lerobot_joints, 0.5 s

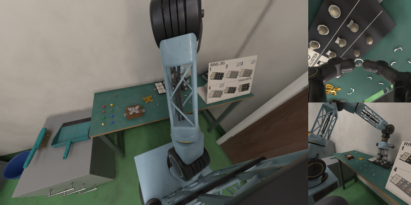R joints -9 25 -41 105 18 68 107, 581 -219 68, -16 10 -98, -83 -55 8, 13, tips 0 -20 158, 30 110 168, 0 16 160, -30 111 168. Torso joints 257. Camera 12 176 624, 60 -22 -77, -35 -94 0
{"j1.pos": -8.6, "j2.pos": 25.1, "j3.pos": -41.0, "j4.pos": 104.8, "j5.pos": 17.8, "j6.pos": 67.8, "j7.pos": 107.2, "grip.pos": 8, "thumb_x.pos": 0.0, "thumb_y.pos": -20.3, "thumb_z.pos": 157.9, "index_x.pos": 30.3, "index_y.pos": 110.4, "index_z.pos": 167.5, "middle_x.pos": 0.0, "middle_y.pos": 15.5, "middle_z.pos": 160.1, "ring_x.pos": -30.3, "ring_y.pos": 110.7, "ring_z.pos": 167.6, "t1.pos": 257.1}

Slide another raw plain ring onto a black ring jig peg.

{"j1.pos": -9.0, "j2.pos": 25.5, "j3.pos": -40.6, "j4.pos": 106.6, "j5.pos": 18.4, "j6.pos": 65.6, "j7.pos": 107.2, "grip.pos": 6, "thumb_x.pos": 0.0, "thumb_y.pos": -19.3, "thumb_z.pos": 157.9, "index_x.pos": 30.3, "index_y.pos": 114.0, "index_z.pos": 165.3, "middle_x.pos": 0.0, "middle_y.pos": 12.5, "middle_z.pos": 159.1, "ring_x.pos": -30.3, "ring_y.pos": 113.7, "ring_z.pos": 165.6, "t1.pos": 257.1}
